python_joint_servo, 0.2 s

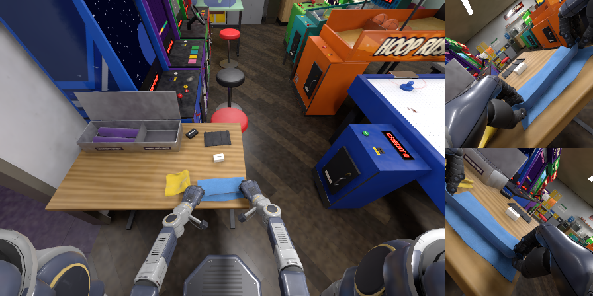R joints 41 -8 -38 66 82 -20 -99, 466 -101 28, 37 15 -91, 85 35 40, 0, tips 14 39 124, 22 52 126, 4 53 125, -13 54 122, -28 55 110. L joints 10 -12 -14 70 98 -12 -108, 438 105 28, 39 -13 -91, -87 28 -41, 0, tips 16 -42 123, 21 -55 126, 4 -52 125, -13 -55 122, -28 -64 109. Torso joints 781. Base. Head 0 52. Camera 107 0 835, 61 0 -79, 0 -100 0
right.servo_j([0.723, -0.145, -0.667, 1.154, 1.427, -0.343, -1.730])
right.gripper.move(0.000)
right.move_thumb(0.014, 0.039, 0.124)
right.move_index(0.022, 0.052, 0.126)
right.move_middle(0.004, 0.053, 0.125)
right.move_ring(-0.013, 0.054, 0.122)
right.move_little(-0.028, 0.055, 0.110)
left.servo_j([0.174, -0.211, -0.238, 1.220, 1.713, -0.201, -1.879])
left.gripper.move(0.000)
left.move_thumb(0.016, -0.042, 0.123)
left.move_index(0.021, -0.055, 0.126)
left.move_middle(0.004, -0.052, 0.125)
left.move_ring(-0.013, -0.055, 0.122)
left.move_little(-0.028, -0.064, 0.109)
torso.move(0.781)
base.move(0.000, 0.000, 0.000)
head.move(-0.001, 0.908)

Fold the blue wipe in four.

right.servo_j([0.713, -0.138, -0.692, 1.195, 1.084, -0.322, -1.367])
right.gripper.move(0.027)
right.move_thumb(0.015, 0.024, 0.124)
right.move_index(0.020, 0.066, 0.125)
right.move_middle(0.004, 0.069, 0.125)
right.move_ring(-0.013, 0.066, 0.122)
right.move_little(-0.029, 0.067, 0.109)
left.servo_j([0.153, -0.205, -0.243, 1.261, 1.171, -0.174, -1.320])
left.gripper.move(0.028)
left.move_thumb(0.015, -0.024, 0.124)
left.move_index(0.020, -0.069, 0.125)
left.move_middle(0.005, -0.068, 0.125)
left.move_ring(-0.013, -0.066, 0.122)
left.move_little(-0.027, -0.070, 0.109)
